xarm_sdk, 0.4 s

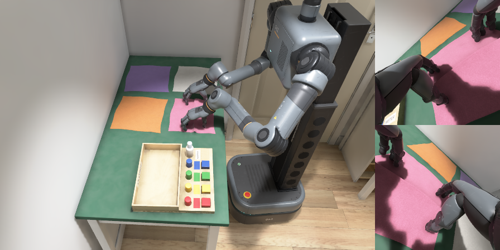R 448 -139 16, 0 0 -100, 99 -13 0, 83, tips 17 -1 124, 28 95 125, 6 102 124, -17 94 121. L 472 29 16, 1 -1 -100, -99 14 -1, 74, tips 16 -3 124, 27 -89 126, 6 -99 125, -17 -92 121. Base. Camera 602 1020 1051, -6 -69 -72, -100 9 0
right.set_servo_cartesian([447.8, -139.3, 16.0, 179.9, -0.3, 82.4])
right.set_gripper_position(736)
right.move_thumb(17.0, -1.3, 123.5)
right.move_index(28.0, 95.0, 124.8)
right.move_middle(5.6, 101.7, 124.0)
right.move_ring(-16.8, 94.3, 121.3)
left.set_servo_cartesian([472.1, 29.3, 16.5, -179.4, -0.2, -98.0])
left.set_gripper_position(659)
left.move_thumb(16.3, -3.0, 124.5)
left.move_index(27.4, -89.0, 125.7)
left.move_middle(5.6, -98.8, 124.8)
left.move_ring(-16.6, -92.0, 121.5)
base.move(0.0, 0.0, 0.0)

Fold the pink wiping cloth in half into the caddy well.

right.set_servo_cartesian([448.7, -139.4, 13.0, 180.3, -0.3, 82.5])
right.set_gripper_position(735)
right.move_thumb(16.9, -3.2, 123.7)
right.move_index(27.8, 97.2, 124.6)
right.move_middle(5.6, 98.6, 125.1)
right.move_ring(-16.7, 97.4, 121.4)
left.set_servo_cartesian([472.1, 30.4, 12.3, -179.6, -0.1, -97.9])
left.set_gripper_position(706)
left.move_thumb(16.4, 2.2, 124.1)
left.move_index(28.2, -96.1, 125.3)
left.move_middle(5.6, -97.8, 124.8)
left.move_ring(-17.1, -96.9, 121.5)
base.move(0.2, 0.0, 0.0)
